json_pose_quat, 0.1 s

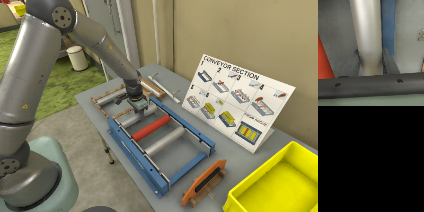R 498 109 55, 0 0 -100, -2 100 0, 37. Base. Camera 227 -476 657, 42 63 -65, 80 -60 -6
{"arm": {"position": [0.498, 0.109, 0.055], "rotation": [0.000, -0.008, 1.000, 0.000], "gripper": 0.037}, "base": [0.000, 0.000, 0.000]}

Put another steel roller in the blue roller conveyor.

{"arm": {"position": [0.498, 0.109, 0.050], "gripper": 0.025}}
